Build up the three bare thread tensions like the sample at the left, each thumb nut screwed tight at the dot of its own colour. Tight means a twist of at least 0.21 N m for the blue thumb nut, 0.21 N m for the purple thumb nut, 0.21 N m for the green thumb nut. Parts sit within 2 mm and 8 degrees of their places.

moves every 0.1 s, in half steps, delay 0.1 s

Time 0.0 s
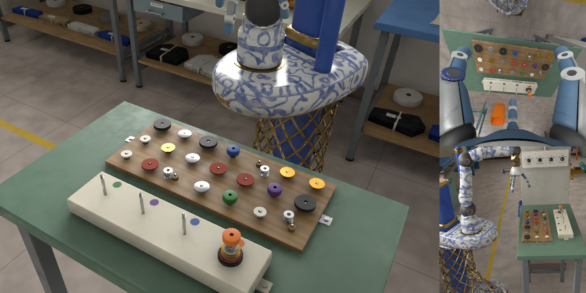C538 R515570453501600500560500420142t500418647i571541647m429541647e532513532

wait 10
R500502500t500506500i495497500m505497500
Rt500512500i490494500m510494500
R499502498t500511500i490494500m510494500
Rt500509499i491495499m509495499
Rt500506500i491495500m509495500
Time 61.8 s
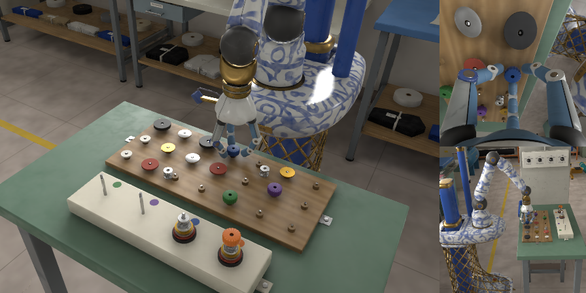C538 R513643437500600500578500562034t500474646i521512646m478513646e534519485

Rt500499501i501501501m499501501
R500500500t500502501i499499501m501499501
Rt500504501i497498501m503498501
Rt500505500i496497500m504497500
Rt500506500i495497500m505497500
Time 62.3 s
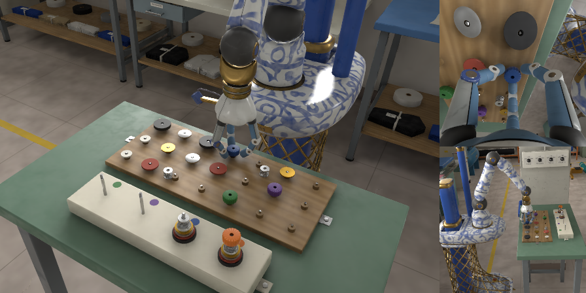C538 R513643437500600500578500562031t500477647i520512647m480512647e534519485

Rt500502499i498499499m502499499
Rt500505498i494497497m506497497
Rt500506497i492496496m507496496
Ri493496497
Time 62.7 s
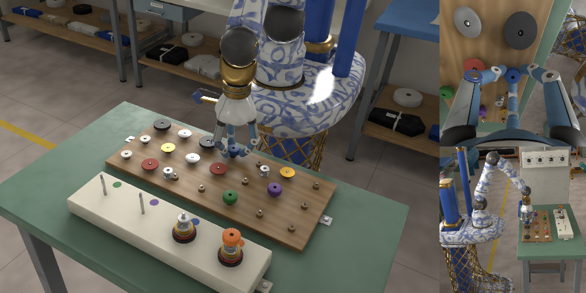C538 R513643437500600500578500562026t500479647i518510647m482511647e534519485

hold
Rt500505498
hold
R500498500
R500486500
R499470498
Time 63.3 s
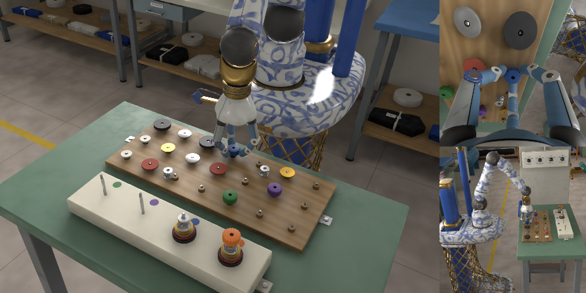C538 R513643437500600500578500562026t500479647i518511647m482511646e534519485

R494448483
R486434467
R477440442500496500500
R470454423500490500500
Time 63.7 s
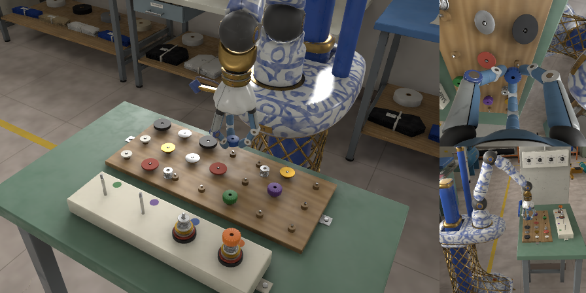C538 R511633434500600500578500562026t500479647i518511647m482511646e535517490

R466466410500486500500
R465472408500484500500
R464478406500484500500
R464482406498484501500
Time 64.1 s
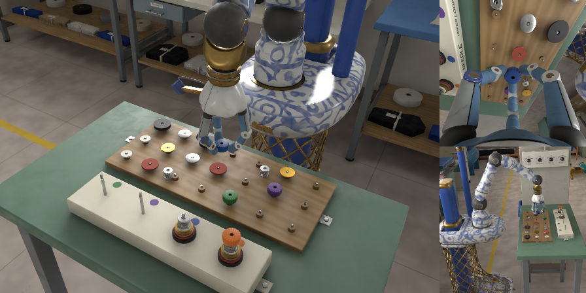C538 R505624415500600500572499570026t500479647i518510647m482511646e531522480

R462486405498484501500
R463488407498484501500e476554432
R464492404498484501500
R466496405498484501500
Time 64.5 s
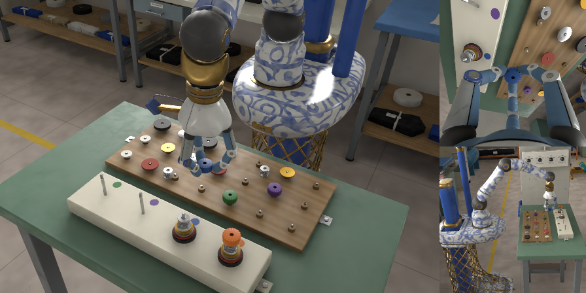C538 R497621394501600501563499578026t500479647i518510647m482511646e525532465

R468504418498484501500
R475512432498484501500
R485516454498486501500
R492518477498492501500
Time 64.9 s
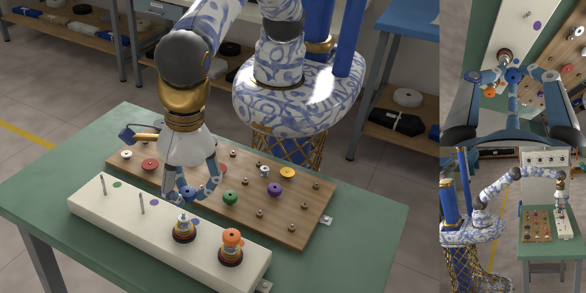C538 R490621376501600501553499585026t500479647i518510647m482511646e519550451

R497510493
hold
R500498500498500501500
hold
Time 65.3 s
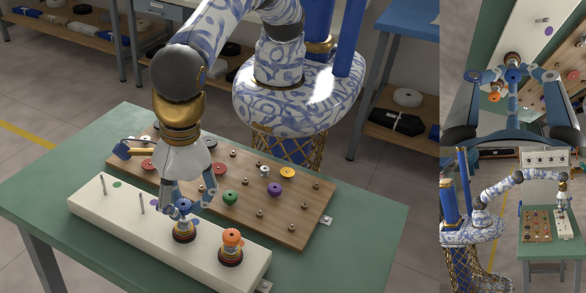C538 R489624373500600501550499587026t500479647i518510647m482511646e518554448

hold
hold
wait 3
R500502500
R500508500
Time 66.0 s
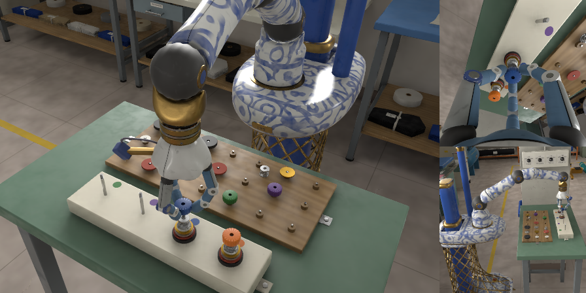C538 R489624373500600500549500587026t500479647i518510647m482511646e518553449

R500510500
R500508500
R500506500
R500506500
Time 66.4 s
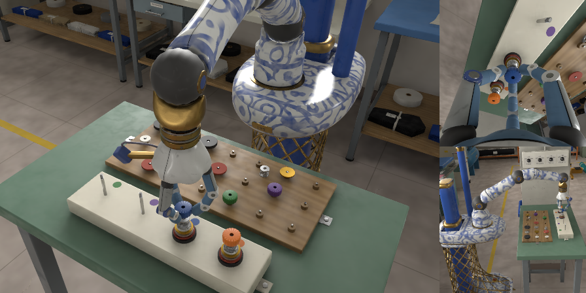C538 R489626373500600500550500587026t500479647i518510647m482511646e518554448

R500506500
R500506500
R500506500
R500506500
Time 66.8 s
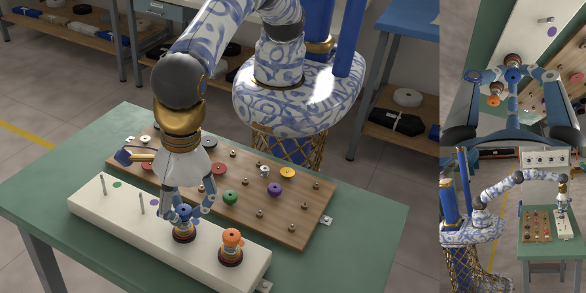C538 R489627373500600500550500587026t500479647i518510647m482511646e518554448

R500506500
hold
hold
R500500500
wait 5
R500500500500548500500t500506497i491494496m508496497
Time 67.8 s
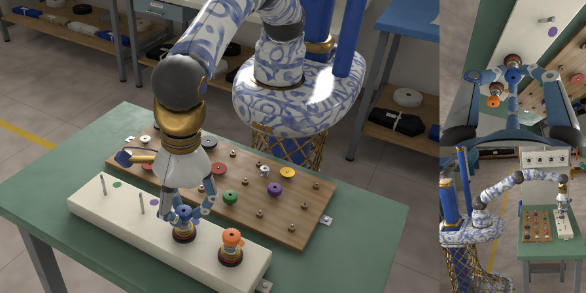C538 R489628373500600500550500587026t500480647i518511647m482511646e518554448

R500500500500598500500t500511495i486490492m514492494
R500500500498618501500t500515493i480489489m518489491
R500500500498618501500m517488491
R501500502500618500500t500515493
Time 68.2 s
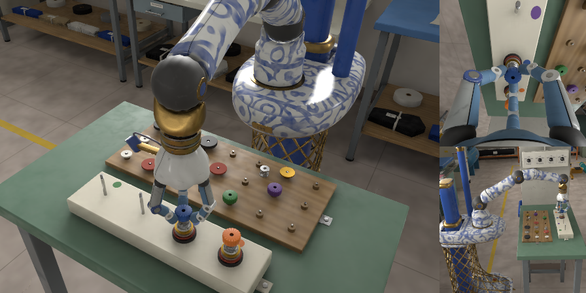C538 R489628373500600500589500545024t500480646i518509646m484511646e520554447

R500500500500618500500
R500500500498618501500i480491489
R501500502498618501500e521502492
R502500499500618500500
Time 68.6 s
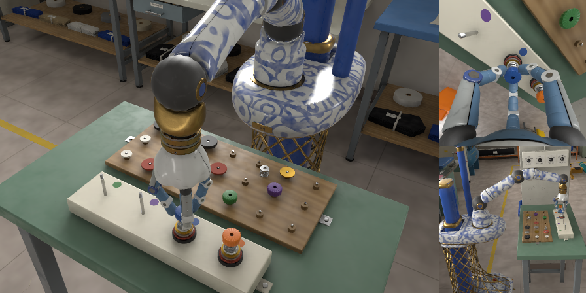C538 R489628373500600500591500458024t500480646i518509646m483511646e523554446

R502498499500618500500m517487490
R502498499498618501500
R502500499498620501500
R502498499500620500500
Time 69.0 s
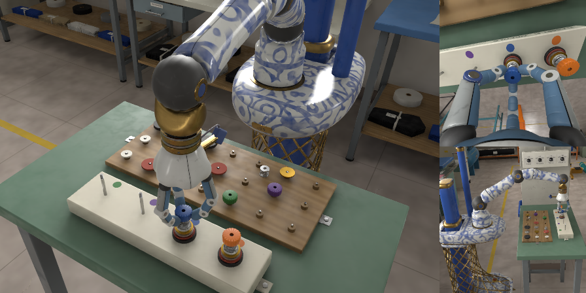C538 R489628373500600500524500403024t500480646i517509646m483510646e527556445

R502498499500618500500
R502498499498618501500e518506491
R502498499498618501500
R502498499498618501500
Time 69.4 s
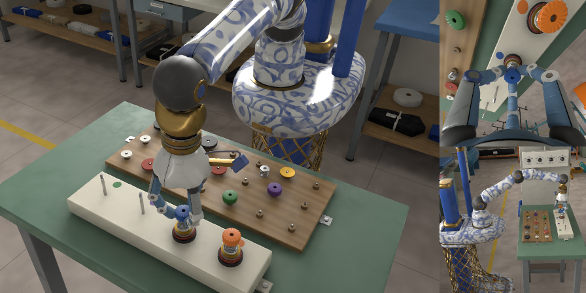C538 R489628373500600500439500421024t500480646i517509646m482510647e529557443

R500498500498618501500
R502498499498618501500
R502498499498618501500
R502498499498618501500e514510493
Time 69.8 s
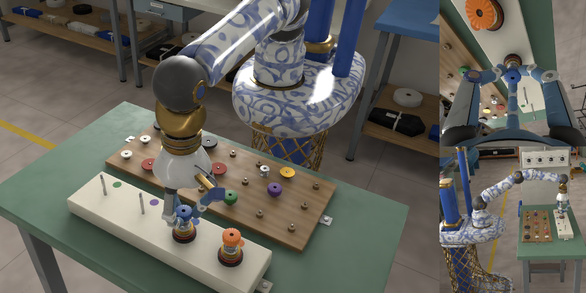C538 R489628373500600500400500498024t500480646i517510646m482511647e532559442

R502498499498618501500
R502498499498618501500
R503498501498618501500
R503498501498618501500
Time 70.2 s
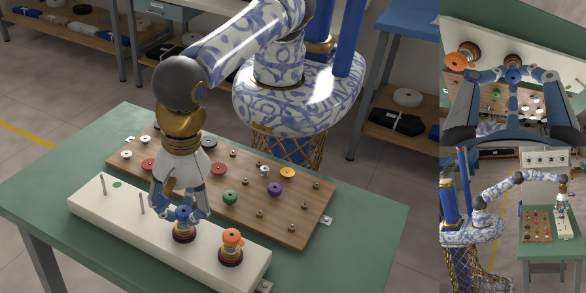C538 R489628373500600500436500577024t500481646i517510646m482511647e534561440

R503498501498614501500t500511495i485493492m513489492e514512491
R503498501500590500500t500504499i494498498m504496498
R502498499500552500500t500499500i500501500m499500500
R500498500500482500500i500501500m498501501
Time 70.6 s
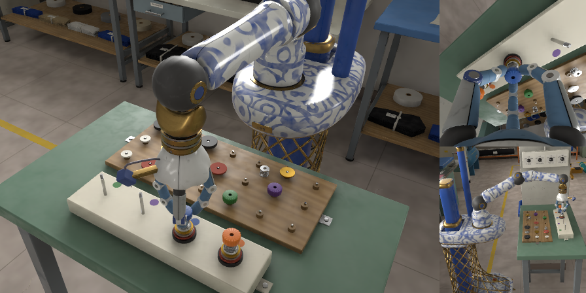C538 R489628373500600500511500599025t500480646i519510647m483511646e536563439

R501500502500416500500t500498499i500501499m498500500
R501500502502386499500t500498500i501500499m498501500
R500498500502380499500t500496500i503500499m496502500
R500500500502382499500t500497500
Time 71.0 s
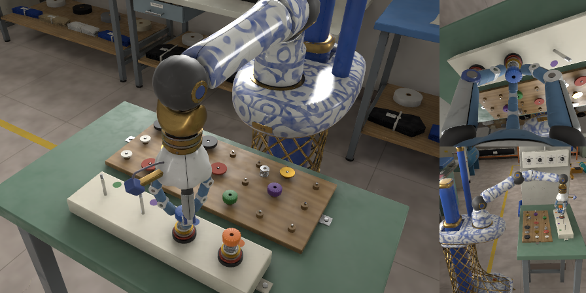C538 R490628373500600500467500594030t500478646i520513647m481512647e535562440

R500500500500382500500e495492503
R500498500500382500500t500499500
R500500500502382499500
R499500503502382499500t500499500
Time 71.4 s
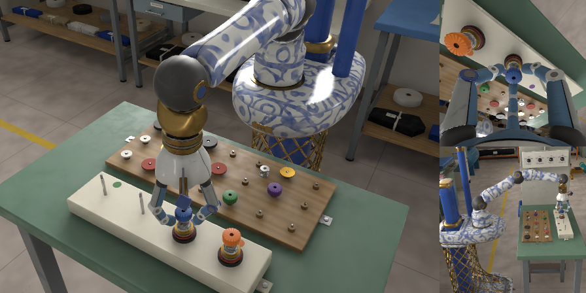C538 R490628373500600500406500533036t500475646i523513646m478514647e534560441

R498498501502382499500
R500498500502382499500
R498498501502382499500
R500498500501382497500e493494508
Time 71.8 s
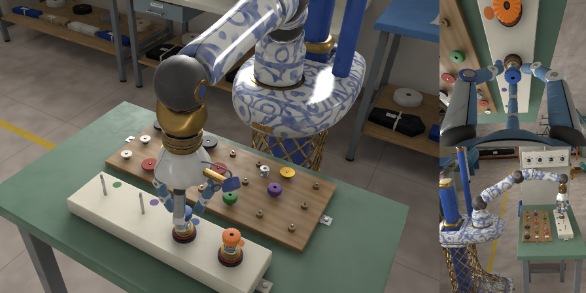C538 R489628373500600500415500447037t500474646i523513646m477514647e530558442

R500498500501382497500
R500498500502380499500
R498498501500382500500
R500498500500382500500
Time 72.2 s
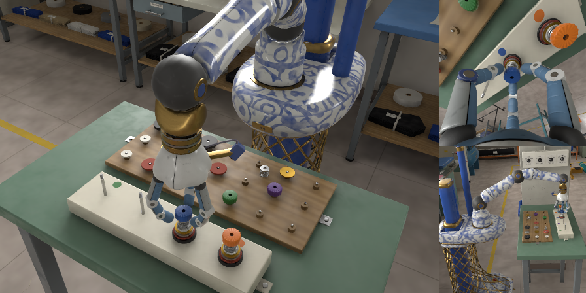C538 R489627373500600500490500401037t500474646i523513646m477514647e528556444

R500498500500382500500
R500500500502382499500
R499500503502382499500
R500500500500382500500e491498504
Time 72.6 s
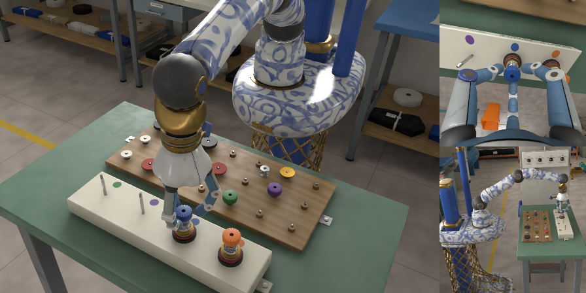C538 R489627373500600500571500430037t500474646i523513646m477514647e524555446

R500498500500382500500
R502498499502382499500
R498498501500386500500t500502500i498500500m503497499
R498500501500412500500t500504500i497498500m505496499
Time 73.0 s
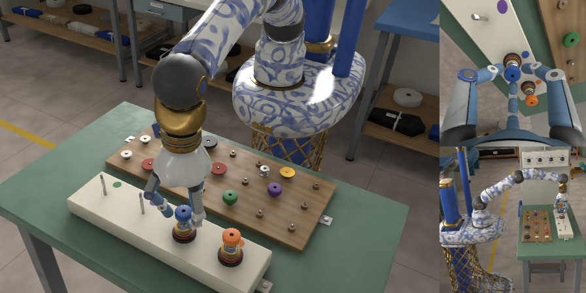C538 R490627373500600500599500512037t500474646i523513646m477514647e521555447

R500500500500442500500i497498501m505497500
R502500499500470500500t500504500i497498500m504498500
Rt500504500i496498500m504498500
Rt500499501i499500500m501499500
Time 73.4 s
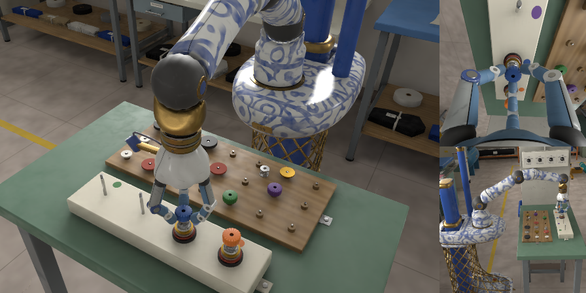C538 R490627373500600500582500557028t500478646i520511647m482510647e519554448

Rt500505498i492496497m508495496
R498500501500508500500t500511495i486492493m515492492
R498500501500550500500t500515492i481489489m520489488
R500498500500594500500t500514494m519489489
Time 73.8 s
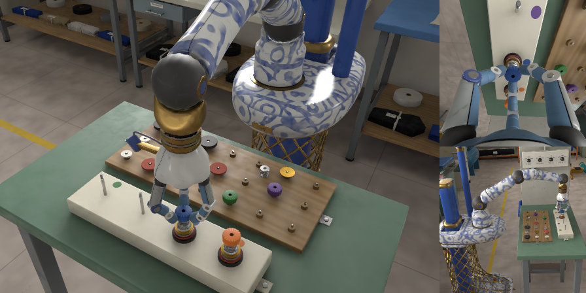C538 R490627373500600500586500551025t500480646i518510646m483510646e519554448

R501498502498614501500t500513494
R501498502498618501500
R501498502500618500500e520504491
R501498502500618500500i482491491
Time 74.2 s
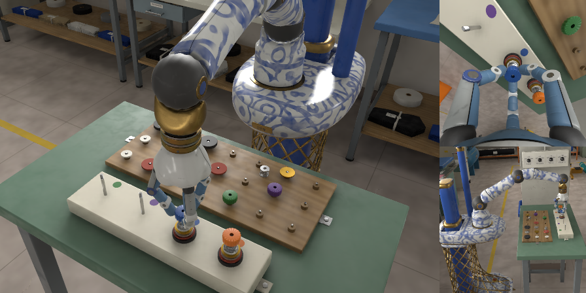C538 R489627373500600500595500469024t500480646i518510646m484510646e522554447

R501498502500620500500
R501498502500620500500
R503498501500618500500
R503498501498618501500
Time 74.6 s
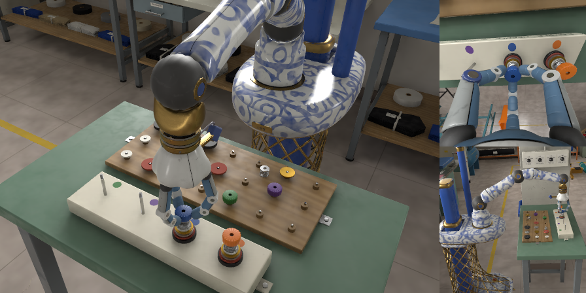C538 R489628373500600500534500406024t500480646i518510646m483510646e526555445

R503496501498618501500
R503496501498618501500e520506491
R502498499500618500500
R502498499498618501500
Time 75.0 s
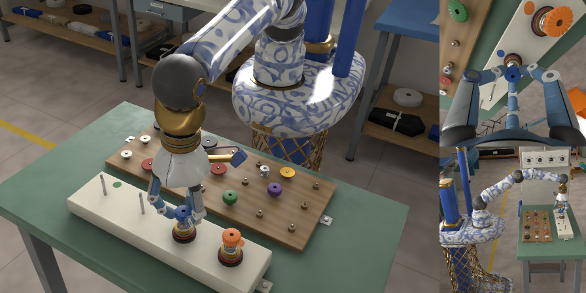C538 R489628373500600500448500415024t500480646i518510646m483510646e529556443

R502496499498618501500
R502496499498618501500
R504496498498618501500
R502496499498618501500
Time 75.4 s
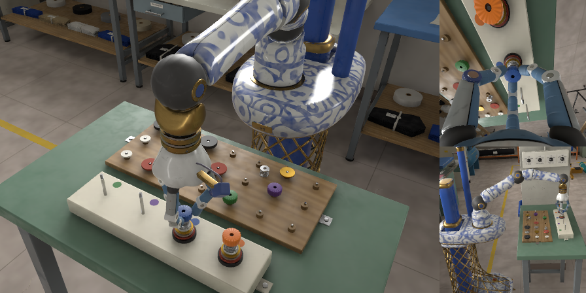C538 R489628373500600500401500487024t500480646i517510646m483510646e531558442

R502496499498618501500i483490491m518487489
R502496499498618501500e515512490
R502496499498618501500
R502496499498618501500
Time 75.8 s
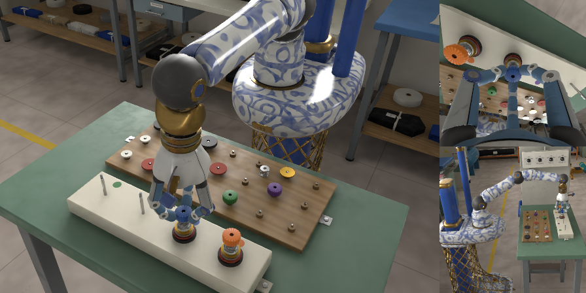C538 R489628373500600500428500570024t500480646i518510646m483510646e534560441

R502496499498620501500
R502496499500614500500t500510495i487492493m514491492
R502496499500588500500t500503499i495497498m505497498
R502496499500550500500t500499500i500501500m499500500
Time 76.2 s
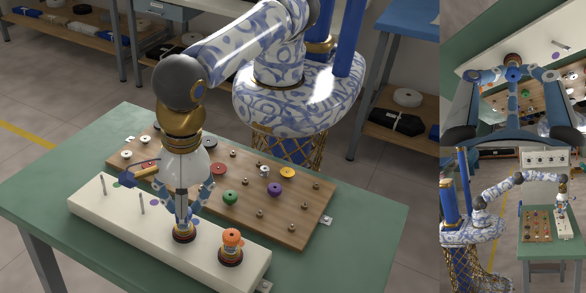C538 R489628373500600500505500600025t500480646i519510646m483510646e536562439

R500498500500480500500t500499500i500501500m498500500
R500498500500416500500t500498500i500501500m498500500
R501498502500388500500t500498500i501501500m498501500e497492504
R498500501500382500500t500497500i502500499m497502500
